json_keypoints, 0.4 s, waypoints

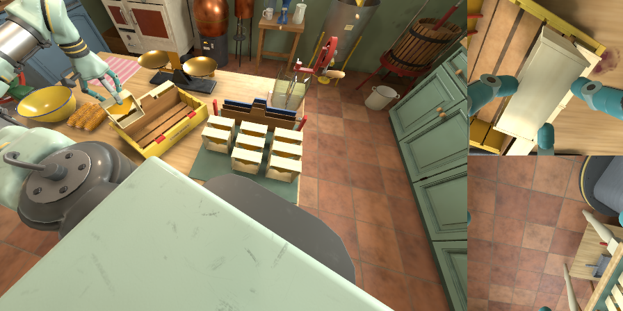R 290 -459 1138, 0 0 -100, 0 100 0, 142, tips 0 -82 147, 71 41 147, -71 41 147. L 248 667 1020, 0 1 -100, -80 60 1, 56, tips 0 35 146, 32 -18 147, -31 -17 146. Base. Head 32 59. Camera 80 37 1401, 43 27 -86, 53 -85 0
{"right": {"points": [290.0, -459.3, 1258.0, 290.1, -540.0, 1137.8, 290.0, -377.9, 1138.2], "thumb": [0.0, -81.9, 146.7], "index": [70.7, 40.8, 146.7], "middle": [-70.7, 40.8, 146.7]}, "left": {"points": [248.4, 665.4, 1139.5, 217.8, 689.3, 1019.9, 278.2, 643.8, 1019.2], "thumb": [0.0, 35.3, 146.2], "index": [32.2, -18.3, 146.6], "middle": [-30.8, -16.8, 146.4]}, "base": [0.0, 0.0, 0.000], "head": [0.564, 1.033]}

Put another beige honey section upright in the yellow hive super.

{"right": {"points": [290.5, -458.8, 1258.0, 290.2, -539.8, 1138.0, 290.2, -377.7, 1138.1], "thumb": [0.0, -81.8, 146.7], "middle": [-70.7, 40.8, 146.8]}, "left": {"points": [245.3, 652.1, 1061.1, 221.8, 678.9, 942.4, 271.1, 641.9, 940.3], "thumb": [0.0, 34.3, 145.6], "index": [28.4, -16.1, 145.6], "middle": [-27.8, -17.8, 145.4]}, "base": [0.0, 0.5, 0.000], "head": [0.562, 1.033]}
